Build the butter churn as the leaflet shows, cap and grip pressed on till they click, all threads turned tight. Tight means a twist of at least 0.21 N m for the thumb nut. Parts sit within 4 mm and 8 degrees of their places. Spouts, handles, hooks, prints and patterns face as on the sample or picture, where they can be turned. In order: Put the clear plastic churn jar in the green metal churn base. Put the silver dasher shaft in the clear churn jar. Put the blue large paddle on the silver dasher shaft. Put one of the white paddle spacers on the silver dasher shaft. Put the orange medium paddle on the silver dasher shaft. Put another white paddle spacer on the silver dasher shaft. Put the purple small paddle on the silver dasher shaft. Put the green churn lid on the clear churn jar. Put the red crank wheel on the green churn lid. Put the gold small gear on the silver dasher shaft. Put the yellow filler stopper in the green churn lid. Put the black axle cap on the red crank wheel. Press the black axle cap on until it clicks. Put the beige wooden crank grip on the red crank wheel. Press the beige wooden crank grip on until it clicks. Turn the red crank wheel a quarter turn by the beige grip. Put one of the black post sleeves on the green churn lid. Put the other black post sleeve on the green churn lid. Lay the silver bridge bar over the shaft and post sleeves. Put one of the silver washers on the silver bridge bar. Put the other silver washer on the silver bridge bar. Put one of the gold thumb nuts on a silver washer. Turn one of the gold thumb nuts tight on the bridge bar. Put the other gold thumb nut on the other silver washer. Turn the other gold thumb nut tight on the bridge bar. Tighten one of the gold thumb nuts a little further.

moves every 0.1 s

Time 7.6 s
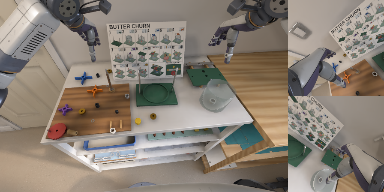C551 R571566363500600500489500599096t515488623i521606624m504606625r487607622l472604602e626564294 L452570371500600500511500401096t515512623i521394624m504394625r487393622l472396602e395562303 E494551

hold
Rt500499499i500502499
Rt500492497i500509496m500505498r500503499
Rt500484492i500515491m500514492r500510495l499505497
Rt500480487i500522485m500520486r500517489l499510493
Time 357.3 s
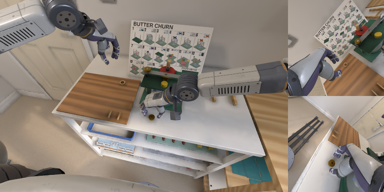C551 R510623329500600500405500531045t515517624i523577626m506577625r490541566l479539559e603540299 L467576366500600500450500414031t515476624i524431625m506430626r490460566l479461559e382543306 E512551

R500500501
hold
R500500500
R500502500
R500510500
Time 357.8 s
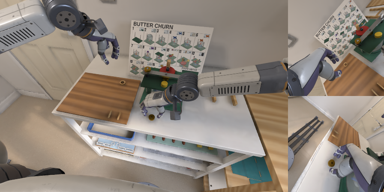C551 R510623329500600500405500531045t515517624i523577626m506577625r490541566l479539559e603540299 L467576366500600500450500414031t515476624i524431625m506430626r490460566l479461559e382543306 E512551

R500516500
R501517500
R501513501
R500507500
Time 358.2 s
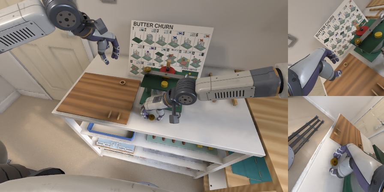C551 R510630329500600500405500531045t515517624i523577626m506577625r490541566l479539559e602543300 L467576366500600500449500414031t515476624i524431625m506430626r490460566l479461559e382543306 E512551

hold
hold
Rt500507500i500495500m500495500
hold
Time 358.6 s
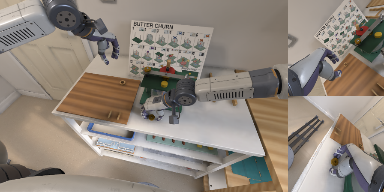C551 R510630329500600500405500531043t515518625i523576626m506576625r490541566l479539559e602544300 L467576366500600500449500414031t515476624i524431625m506430626r490460566l479461559e382543306 E512551

Ri500495500m500495500
Rt500505500i500495500m500495500
Rt500505500i500495500m500495500
Ri500495500m500495500
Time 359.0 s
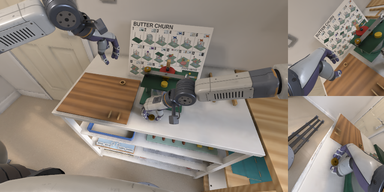C551 R510630329500600500405500531030t515524625i523569626m506569625r490541566l479539559e602544300 L467576366500600500449500414031t515476624i524431625m506430626r490460566l479461559e382543306 E512551

Rt500505500i500494500m500495500
Rt500506500i500495500m500495500
Rt500503500i500494500m500495500
Rt500505498i500498499m500499499
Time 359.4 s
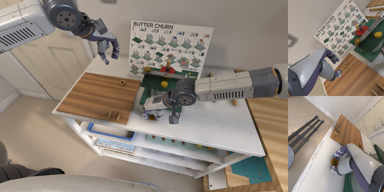C551 R510630329500600500405500531024t515526625i524565626m506565626r490541566l479539559e602544301 L467576366500600500449500414031t515476624i524431625m506430626r490460566l479461559e382543306 E512551

Rt501511497i500496498m500497498r500500498l500500498 L500500501
Rt502517495i499494497m500495497r500500497
Ri499493498l501500497
Rm500494498r500500497
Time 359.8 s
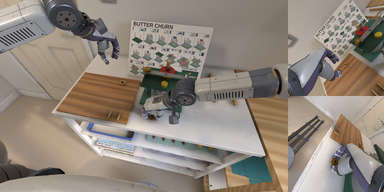C551 R510630329500600500405500531022t515528624i524565625m506565625r490540563l479539557e602544300 L467576366500600500449500414031t515476624i524431625m506430626r490460566l479461559e382543306 E512551

Ri499492498r500500497l501501497
Rt501514496
Rr500500497l500500498
Rl500500498
Rr500501497l500500498
